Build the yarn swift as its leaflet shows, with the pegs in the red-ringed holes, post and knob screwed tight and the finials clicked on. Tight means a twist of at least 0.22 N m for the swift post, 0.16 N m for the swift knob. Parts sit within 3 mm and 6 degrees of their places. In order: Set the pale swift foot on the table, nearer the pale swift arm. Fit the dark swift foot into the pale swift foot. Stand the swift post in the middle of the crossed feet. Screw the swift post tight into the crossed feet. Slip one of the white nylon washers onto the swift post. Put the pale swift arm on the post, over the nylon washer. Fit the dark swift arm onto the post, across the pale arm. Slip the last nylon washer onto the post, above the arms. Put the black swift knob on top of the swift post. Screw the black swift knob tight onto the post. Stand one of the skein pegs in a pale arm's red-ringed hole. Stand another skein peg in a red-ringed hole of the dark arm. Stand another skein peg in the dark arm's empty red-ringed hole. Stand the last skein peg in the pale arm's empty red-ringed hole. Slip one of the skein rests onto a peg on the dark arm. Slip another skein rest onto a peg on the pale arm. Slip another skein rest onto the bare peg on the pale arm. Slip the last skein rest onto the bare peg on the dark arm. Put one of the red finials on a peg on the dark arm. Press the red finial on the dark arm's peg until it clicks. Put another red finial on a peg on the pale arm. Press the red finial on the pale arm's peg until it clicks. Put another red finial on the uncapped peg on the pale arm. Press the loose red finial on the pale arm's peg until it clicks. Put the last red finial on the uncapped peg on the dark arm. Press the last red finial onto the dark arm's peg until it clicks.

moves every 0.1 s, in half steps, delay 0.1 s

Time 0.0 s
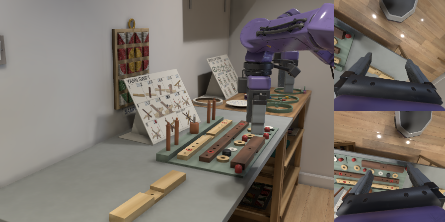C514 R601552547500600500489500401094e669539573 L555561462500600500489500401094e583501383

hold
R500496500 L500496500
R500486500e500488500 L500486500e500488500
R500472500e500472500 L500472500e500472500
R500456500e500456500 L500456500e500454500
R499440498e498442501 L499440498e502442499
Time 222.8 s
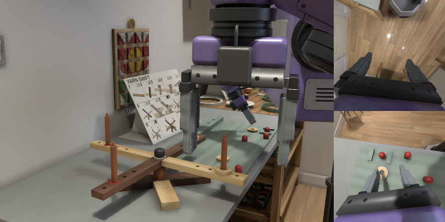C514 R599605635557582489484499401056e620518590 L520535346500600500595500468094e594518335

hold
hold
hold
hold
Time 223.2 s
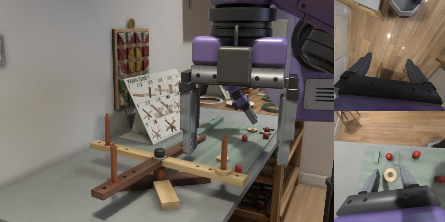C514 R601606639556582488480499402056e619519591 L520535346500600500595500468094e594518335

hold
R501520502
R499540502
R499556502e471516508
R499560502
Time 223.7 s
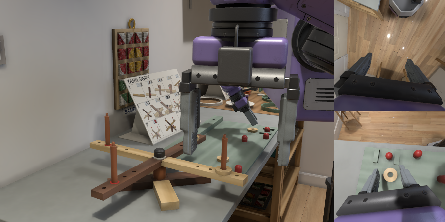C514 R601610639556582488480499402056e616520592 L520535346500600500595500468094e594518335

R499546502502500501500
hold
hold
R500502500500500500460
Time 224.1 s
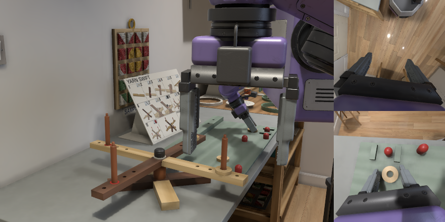C514 R601616639556582489480500402056e613522592 L520535346500600500595500468094e594518335

R500500500500500500460
R500500500500500500460
R500500500500500500490
R500500500500500500490
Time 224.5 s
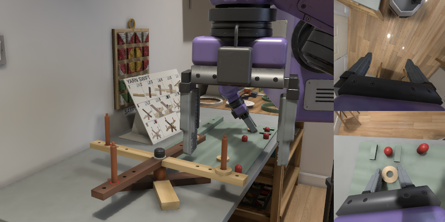C514 R601616639556582489480500402044e613522592 L520535346500600500595500468094e594518335

R500500500500500500490
hold
R500500500
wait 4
R497482497
R489466491500496500500
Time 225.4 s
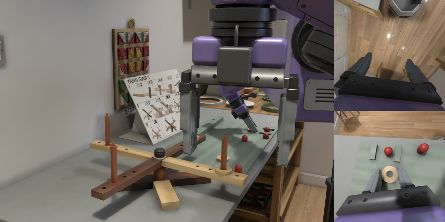C514 R601616639556582489480500402044e613522592 L520535346500600500595500468094e594518335

R460448470500486500500
R429442448500474500500e527480492
R402438429500466500500
R385438419499460498500
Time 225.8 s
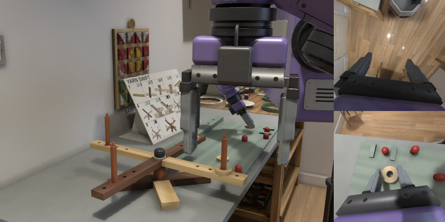C514 R593608633556582495490501401044e617518591 L520535346500600500595500468094e594518335

R379440414499458498500
R376442411499458498500
R376444409500458500500
R374446410498458501500
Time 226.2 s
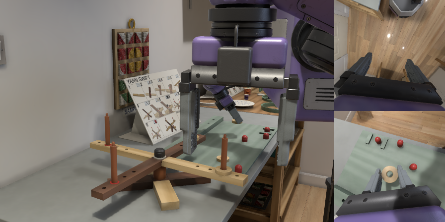C514 R575599621557582507511501401044e614515593 L520535346500600500595500468094e594518335

R373448408498456501500
R371448408498456499500
R373450408499456498500
R371452408500458500500
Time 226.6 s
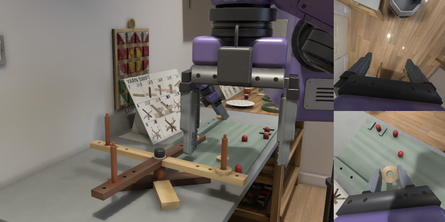C514 R556591608554582519533500406044e603511597 L520535346500600500595500468094e594518335

R373454408500458500500
R371454408498456501500
R371456408498456501500
R369456407498456501500
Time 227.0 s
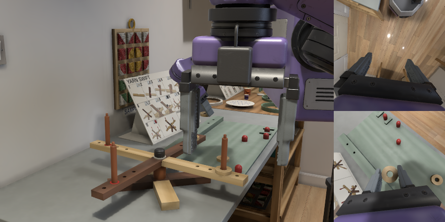C514 R537584595549582531553500415044e585507599 L520535346500600500595500468094e594518335

R369458407500456500500
R368460405500456500500
R368462405500456500500
R368464405498456501500
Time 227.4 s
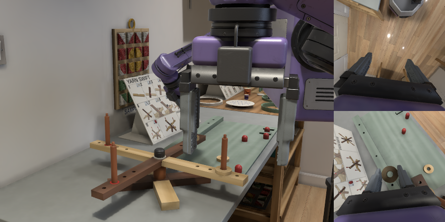C514 R517578582541582541571500429044e563501594 L520535346500600500595500468094e594518335

R368466405499456502500e377476434
R366466404499454502500e388484431
R366466404501454502500e392490421
R366466404500454500500e398494415
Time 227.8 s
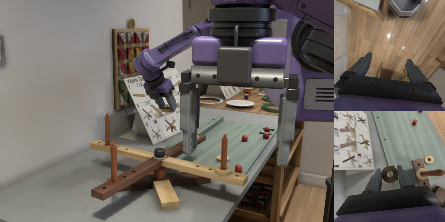C514 R497573568530582549585500447044e545498585 L520535346500600500595500468094e594518335

R364466404500454500500e405502411
R366466404498454501500
R363466402499456502500
R366468404499456502500
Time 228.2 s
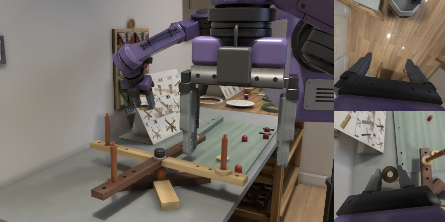C514 R479569555521582554594499465044e534497574 L520535346500600500595500468094e594518335

R366472404499456502500e434518394
R371478406501456502500e444528395
R390492422501462502500
R416506441501470502500
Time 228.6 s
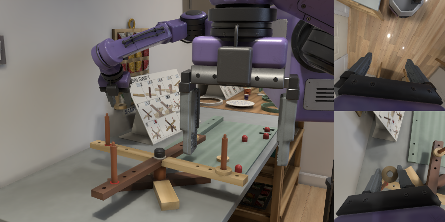C514 R459565541508582557599499487044e523499559 L520535346500600500595500468094e594518335

R449512467
hold
hold
hold
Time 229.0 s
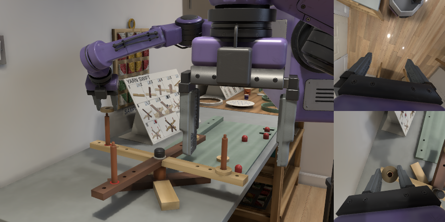C514 R451566535502582557600500497044e519503549 L520535346500600500595500468094e594518335

hold
hold
R499510498
R499524498
R499542498
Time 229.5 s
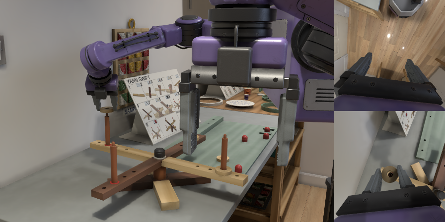C514 R451567535502582557600500497044e519504549 L520535346500600500595500468094e594518335

R498558501
R498578501e499546488
R500598500e499558484
R500612500e500566477
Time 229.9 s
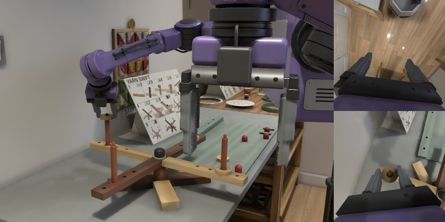C514 R451573535502582557600500497044e518507547 L520535346500600500595500468094e594518335

R500614500e500564471
R500598500e503554474
R500574500
R500546500
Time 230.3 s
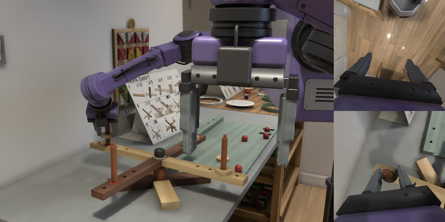C514 R451591535502582557600500497044e518518542 L520535346500600500595500468094e594518335

hold
hold
hold
hold
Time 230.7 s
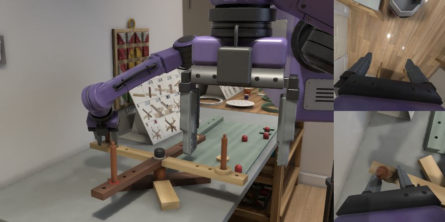C514 R451595535502582557600500497044e518520541 L520535346500600500595500468094e594518335

R500500500500500500512
hold
hold
hold
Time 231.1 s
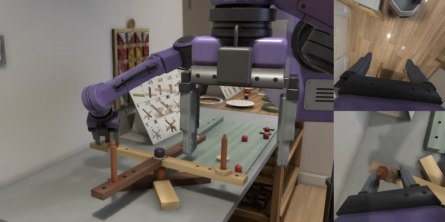C514 R451595535502582557600500497056e518520541 L520535346500600500595500468094e594518335

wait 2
R500482500
R502458499
R504418499
R510384497e502438541
R520360490500502500500e505422544
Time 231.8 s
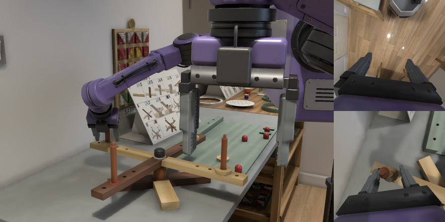C514 R451591535501582557600500497056e518517543 L520535346500600500595500468094e594518335

R539356484500504500500e510416547 Le500498500
R571388471500506500500e514420548
R605432459499510498500e517430545
R632482453499512498500e519450542
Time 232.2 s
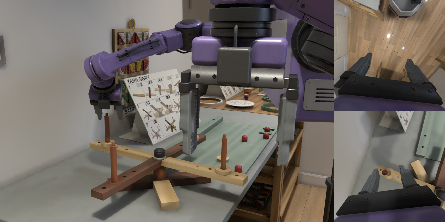C514 R457570532501582557600501496056e520503552 L520535346500600500595500468094e594518335

R647516455501514498500e516464533
R655538461501516498500e515478531
R660548470501516498500e515486529
R661552482499516496500e518488534
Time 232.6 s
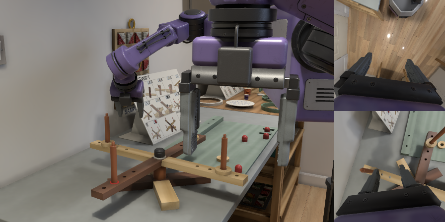C514 R477571525505582557599502489056e523498558 L520535346500600500595500468094e594518335

R663552494499516496500e518496534
R663552509499518496500e522502539
R662554521499518498500e525508543
R658554535499518498500e532514553
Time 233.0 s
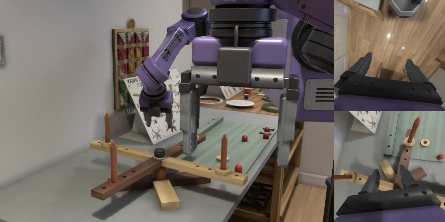C514 R498578524509582556599501483056e525497562 L520535346500600500595500468094e594518335

R655554546499516498500e538518560
R648552559499516498500e546522566
R645554570499516498500e556528571
R638558579499516498500e569536578
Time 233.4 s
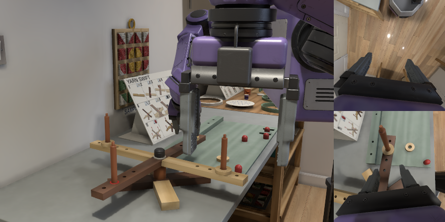C514 R523586531514582555597501474056e532500573 L520535346500600500595500468094e594517335

R629564585499514498500e578542581
R617574587499514498500e589552578
R606580584500512500500e589552568
R586574573500510500500e578544552
